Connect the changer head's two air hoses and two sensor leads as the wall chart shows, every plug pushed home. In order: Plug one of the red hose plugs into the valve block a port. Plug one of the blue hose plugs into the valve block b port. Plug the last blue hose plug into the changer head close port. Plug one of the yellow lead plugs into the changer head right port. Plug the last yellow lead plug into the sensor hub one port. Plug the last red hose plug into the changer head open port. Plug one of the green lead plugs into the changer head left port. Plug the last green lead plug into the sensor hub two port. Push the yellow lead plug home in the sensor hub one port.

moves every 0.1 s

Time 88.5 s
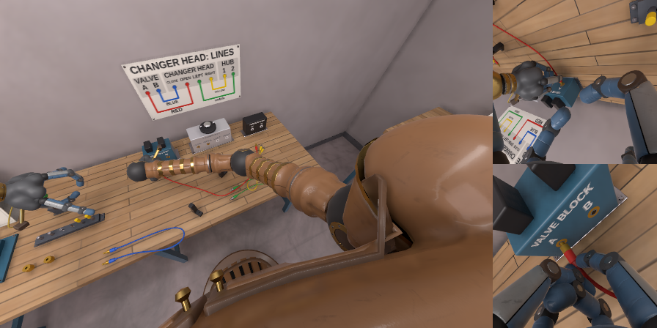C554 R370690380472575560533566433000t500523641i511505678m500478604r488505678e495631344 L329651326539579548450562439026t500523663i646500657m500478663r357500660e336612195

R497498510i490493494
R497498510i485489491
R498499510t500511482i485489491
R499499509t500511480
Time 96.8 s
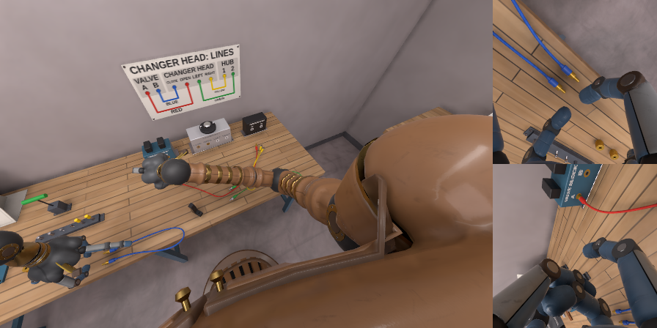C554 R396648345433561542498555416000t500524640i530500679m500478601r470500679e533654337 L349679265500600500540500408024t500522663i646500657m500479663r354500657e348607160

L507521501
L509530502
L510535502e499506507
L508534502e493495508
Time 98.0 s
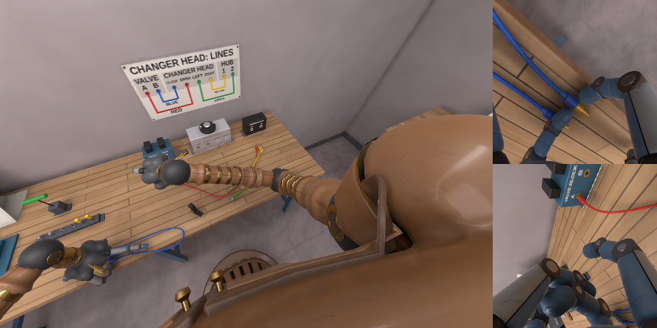C554 R396648345433561542498555416000t500524640i530500679m500478600r470500679e532654337 L353703267499600503540503408022t500522663i646500657m500480660r354500657e346608164

Lt500495500m500501503
Rt500510483 Lt500495500
Lt500495500m500502502
Rt500510483 Lt500495500m500502502
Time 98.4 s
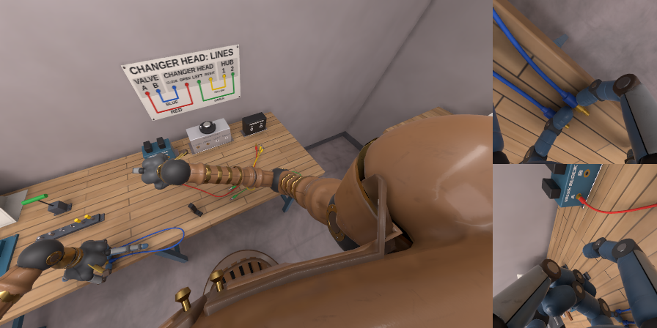C554 R396648345433561542498555416000t500524640i530500679m500478601r470500679e532654337 L352703267499600503540503408014t500516663i646500657m500483661r354500657e346608163

Lt500495500m500502502
Rt500510482 Lt500497500m500496503
Lt500494495i497500503m500505497r504500503
Lt500488489i493500506m500514489r507500506
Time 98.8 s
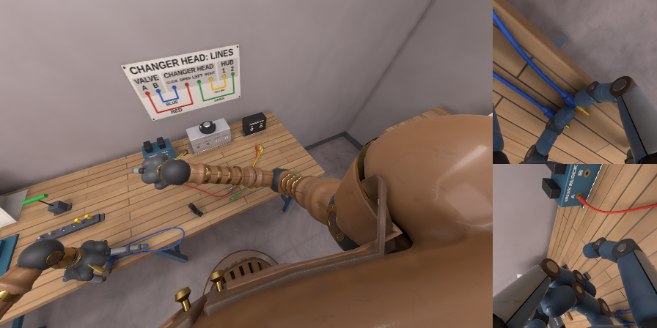C554 R396648345433561542498555416000t500524640i530500679m500478600r470500679e532654337 L353703266499600503540503408008t500513663i645500658m500485660r355500658e346608164

Lt500484484i492500506m500521482r508500506
Li492500506m500521483r508500506
Rt500510483 Lt500483485i492500506r508500506
Li492500505m500520485r508500505
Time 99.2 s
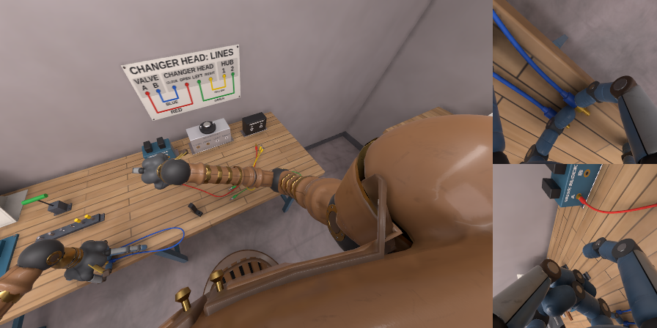C554 R396648345433561542498555416000t500524640i530500679m500478601r470500679e532654337 L353703266499600503540503408007t500513664i635500666m500487658r365500666e346608164

Rt500510483 Li492500505r508500505
L502503499i492500505r508500505
Rt500510482 L501492499i492500505r508500505
L501479499i492500505r508500505
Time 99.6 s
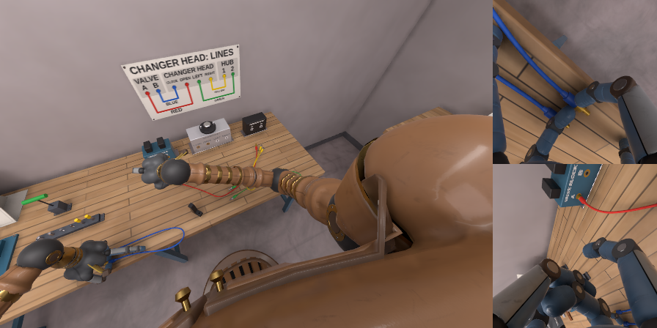C554 R396648345433561542498555416000t500524640i530500679m500478600r470500679e533654337 L353701266500600502540502408007t500513664i626500672m500486658r373500671e346607164

L502462499i491500504r509500504
L502451500499501500500i493500504r508500504
L500448503500502500500
Rt500510483 L498450509501505500500i497500502m500520484r503500502
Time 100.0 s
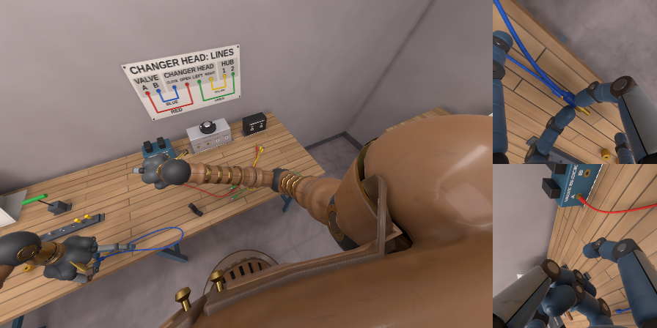C554 R396648345433561542498555416000t500524639i530500679m500478601r470500679e533654337 L353682267500600501538501408007t500513664i618500676m500487659r383500676e342598163

L495459518503510501500e487477511
Rt500510483 L492470526505514501500e487482517
L491482530505516501500e488489518
Rt500510482 L490491531506517501500
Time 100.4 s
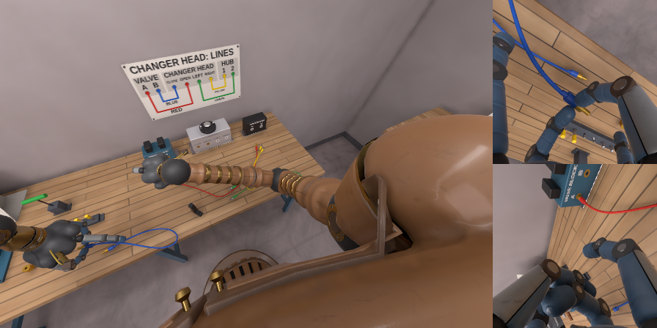C554 R396648345433561542498555416000t500524640i530500679m500478600r470500679e533654337 L349669277499600507519507402007t500513664i616500677m500487659r384500677e337589169

L490496531507517501500
L490497530507517501500
L491497530506517500500
L492497530507516500500
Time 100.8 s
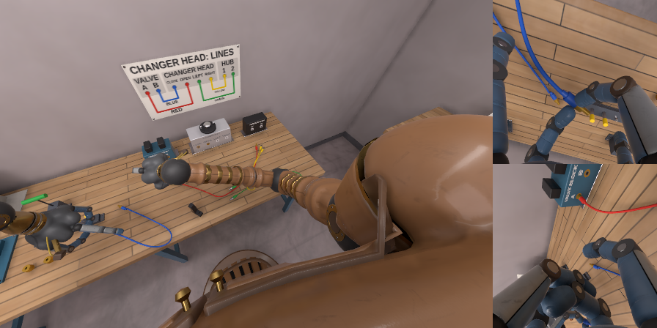C554 R396648345433561542498555416000t500524639i530500679m500478600r470500679e533654337 L345667292502599516493516402007t500513664i616500677m500487659r384500677e334590177

Rt500510483 L493497530507516500500
Rt500510484 L496498528507516499500e496504515
L500498528508516498500e497506513
Rt500510483 L504498526509516497500
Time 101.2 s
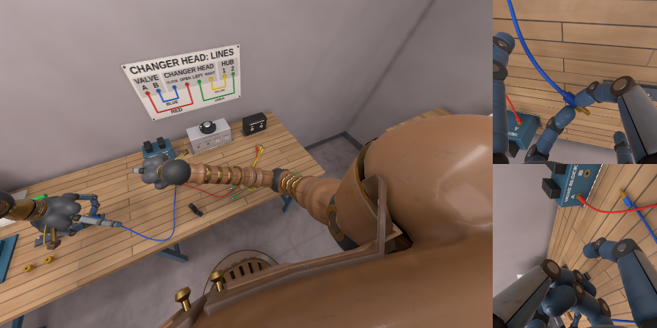C554 R396648345433561542498555416000t500524640i530500679m500478600r470500679e533654337 L342667305509596525469527409007t500513664i616500677m500487659r384500677e332592183

Rt500510482 L508498525509516497500
L511498524509515497500
L515499524509514495500
L517499524509514494500
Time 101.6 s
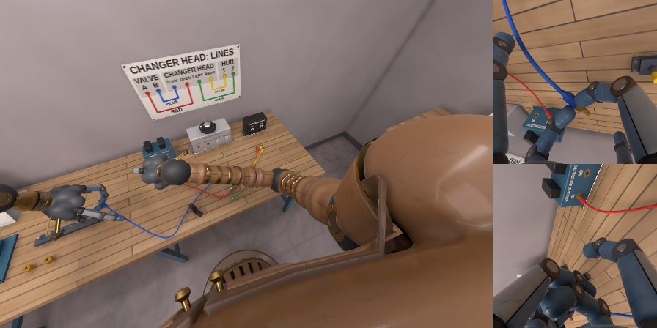C554 R396648345433561542498555416000t500524640i530500679m500478600r470500679e533654337 L347666317523591534450541423007t500513664i616500677m500487659r384500677e332598189

Rt500510482 L516500523508514494500
Rt500510484 L516500523508515494500e501515520
L517499523508515494500e501515523
L517499523507514493500e502517526
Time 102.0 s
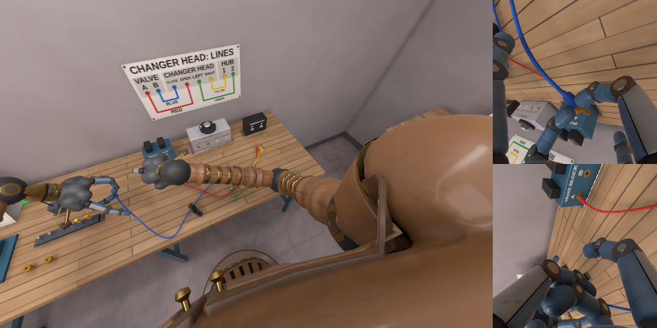C554 R396648345433561542498555416000t500524640i530500679m500478601r470500679e533654337 L355666328539584537439554442007t500513664i616500677m500487659r384500677e333605197

L517499524507514492500e503517529
Rt500510482 L516499523507514492500
L515500520505513493500
R500500498500500501500 L513499517504511494500
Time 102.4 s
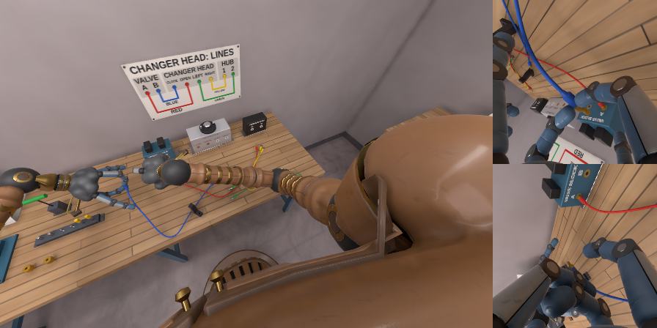C554 R396648345433561542498555416000t500525640i530500679m500478599r470500679e533654337 L362666338557575534436566462007t500513664i616500677m500487658r384500677e334612210

R493502489499500504500m500499506 L511499514503508495500
R485505480498500506500t500510482 L508499509502505496500
R480506474497500507500t500510484 L505499504
R478507472496500508500 L502499501501501500500
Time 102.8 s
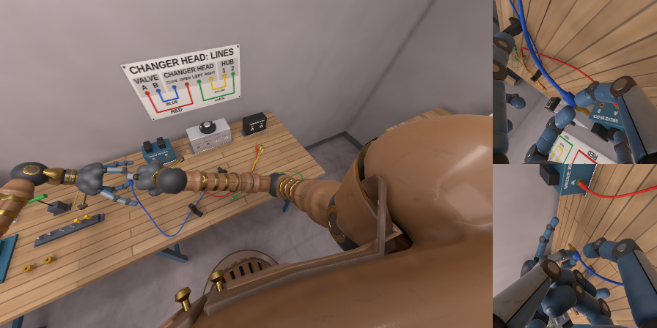C554 R390650337429558540494551414000t500525640i530500679m500478600r470500679e530657331 L365666342564570531437571469007t500513664i616500677m500487658r384500677e335614217

R482506476497500508500
R488504483498500506500
R494501491t500510482
hold
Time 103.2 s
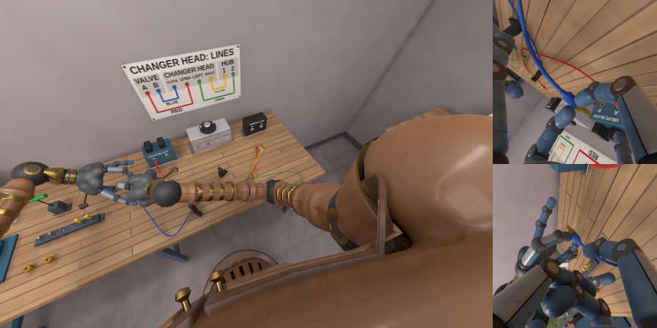C554 R383652330425553538489548413000t500525640i530500679m500478600r470500679e527660327 L365666342564570531436571470007t500513664i616500677m500487658r384500677e336615218

R502499500500499501500 Lm500520483
R502499500m500499506 L501498499
hold
Rt500510484
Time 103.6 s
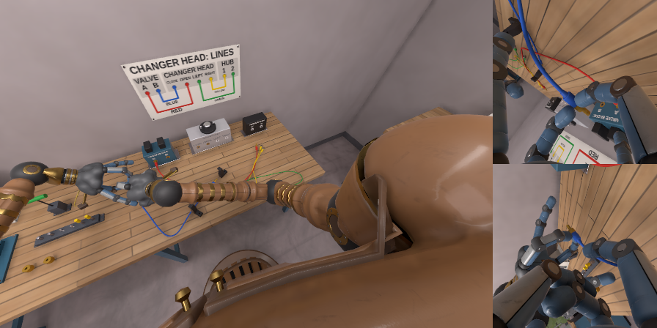C554 R383652330424553537490547413000t500525639i530500679m500478600r470500679e528660326 L365666342564570531436571470007t500513664i616500677m500487658r384500677e336614217

hold
L501500499
hold
Rt500509483
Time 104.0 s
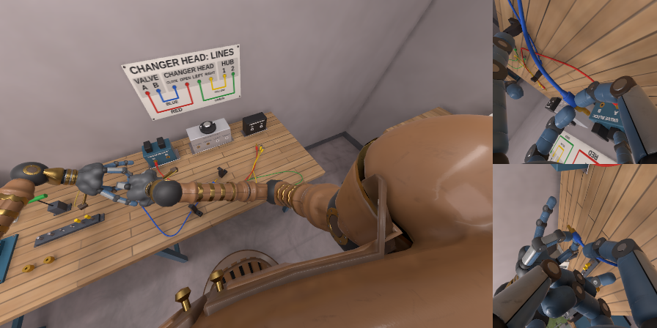C554 R383652330424553537490547413000t500525640i530500679m500478599r470500679e528660326 L365666342564570531436571470007t500513664i616500677m500487658r384500677e336615217

Rt500509482 L501499500
hold
Rt500510482m500499506
hold
R498503501t500510483
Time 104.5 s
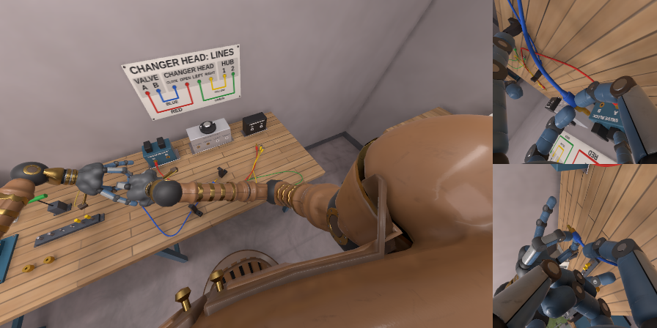C554 R383652330424553537490547413000t500525639i530500679m500478600r470500679e528660326 L365666342564570531436571470007t500513664i616500677m500487658r384500677e336615217

R492509505t500510484
R486514509500499501500
R481518512501498501500
R480519512t500509482
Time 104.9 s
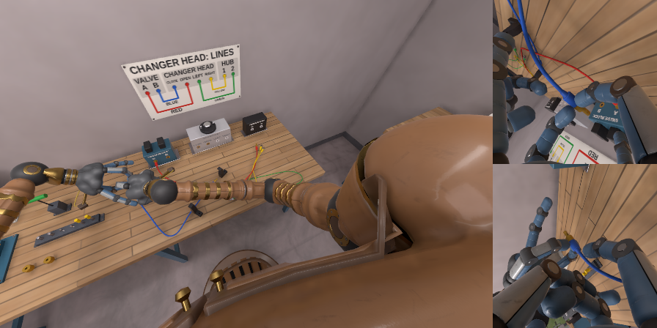C554 R375660334423552537491548413000t500525640i530500679m500478599r470500679e526659327 L365666342564570531436571470007t500513664i616500677m500487658r384500677e336615217

R482516511
R484512509500499501500 L501498499
R488509506
R493505503t500510483
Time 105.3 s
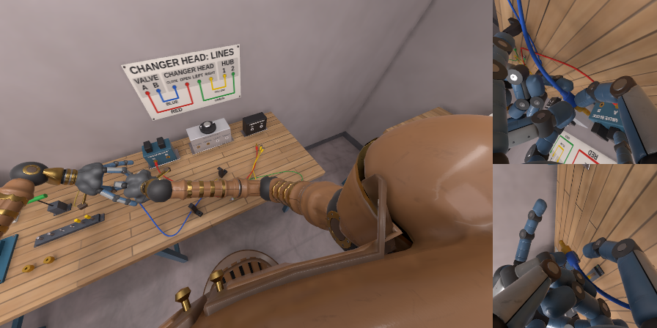C554 R368665338423552536492548413000t500525639i530500679m500478599r470500679e522657329 L365666342564570531436571470007t500513664i616500677m500487658r384500677e336614217

R498501501
Rt500510484
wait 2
Rt500510482i493500500r507500500
hold
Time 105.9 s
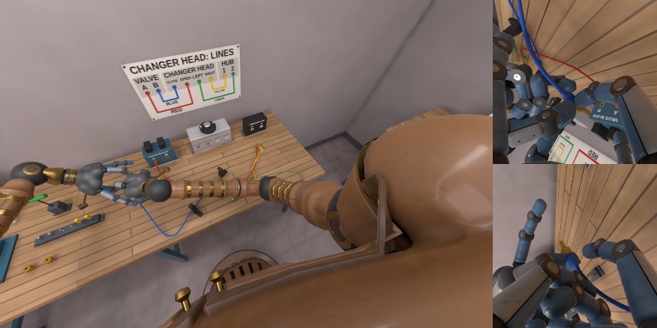C554 R368665338422552536491548413000t500525640i527500679m500478599r473500679e522657329 L365666342564570531436571470007t500513664i616500677m500487658r384500677e336614217

Ri493500500r507500500
Ri493500500m500499506r507500500
Ri493500500r507500500
Rt500509484i493500499r507500499
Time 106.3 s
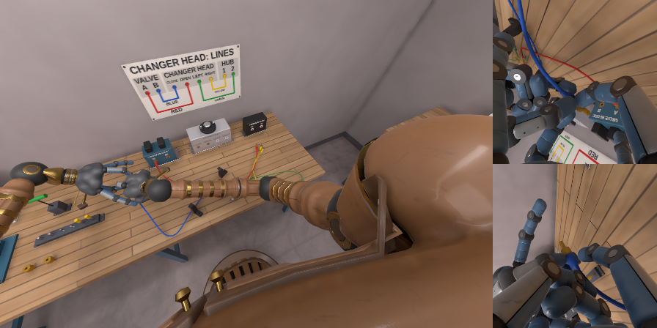C554 R368665338422552536491548413000t500525639i518500679m500478599r481500680e522657329 L365666342564570531436571470007t500513664i616500677m500487658r384500677e336615217

Ri493500499r507500499
Ri492500499r508500498 Lt500483485m500521482
Ri493500498r507500499
Rt500509483i492500498r507500499
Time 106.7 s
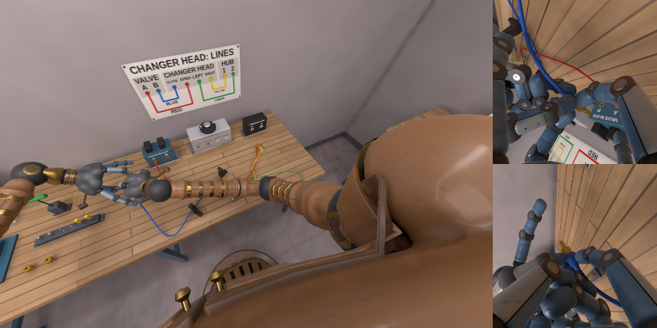C554 R368665338422552536491548413000t500525639i515500680m500478599r484500681e522657329 L365666342564570531436571470007t500514664i616500677m500487658r384500677e336615217

Ri490500497r509500498
Rr510499496
Lt500487489m500516487
Lt500495496m500506496
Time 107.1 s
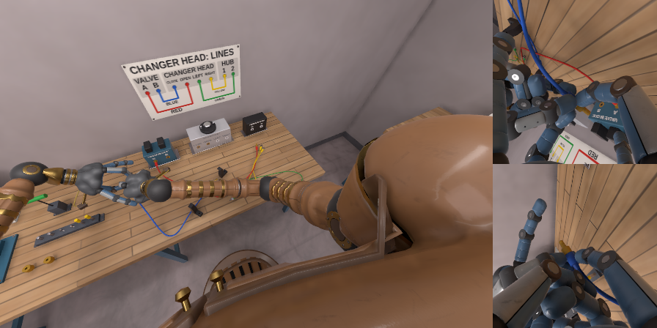C554 R368665338422552536491548413000t500525639i514500681m500478599r485499682e522657329 L365666342564570531436571470000t500512663i616500677m499492655r384500677e336614217

Lt500501500m500499500
hold
Lt500505501m501492504
R501499500 Lt500504500m500494502
